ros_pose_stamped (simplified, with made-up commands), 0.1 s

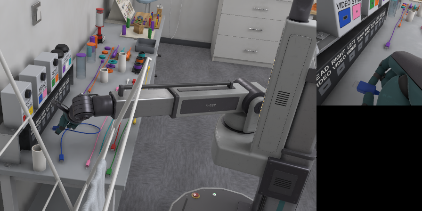R 711 378 75, 47 21 -86, 30 -95 -7, 0, tips 16 35 104, 19 60 104, 7 32 70, -8 29 64, -17 31 56. Base. Camera 61 1417 874, 22 -85 -48, -95 -30 10
pose: {position: {x: 0.7114, y: 0.3781, z: 0.0753}, orientation: {x: -0.954, y: -0.135, z: -0.256, w: 0.072}}
gripper: {position: 0.0000}
thumb: {thumb_x: 0.0163, thumb_y: 0.0350, thumb_z: 0.1040}
index: {index_x: 0.0189, index_y: 0.0602, index_z: 0.1045}
middle: {middle_x: 0.0066, middle_y: 0.0325, middle_z: 0.0697}
ring: {ring_x: -0.0076, ring_y: 0.0289, ring_z: 0.0637}
little: {little_x: -0.0171, little_y: 0.0310, little_z: 0.0560}
base: {forward: 0.0000, left: 0.0000, turn_left: 0.000}

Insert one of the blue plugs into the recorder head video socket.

pose: {position: {x: 0.7281, y: 0.3903, z: 0.0541}, orientation: {x: -0.949, y: -0.168, z: -0.254, w: 0.084}}
thumb: {thumb_x: 0.0193, thumb_y: 0.0490, thumb_z: 0.0960}
index: {index_x: 0.0219, index_y: 0.0452, index_z: 0.0945}
middle: {middle_x: 0.0066, middle_y: 0.0326, middle_z: 0.0698}
ring: {ring_x: -0.0078, ring_y: 0.0291, ring_z: 0.0627}
little: {little_x: -0.0166, little_y: 0.0310, little_z: 0.0566}
base: {forward: -0.0001, left: -0.0001, turn_left: 0.000}
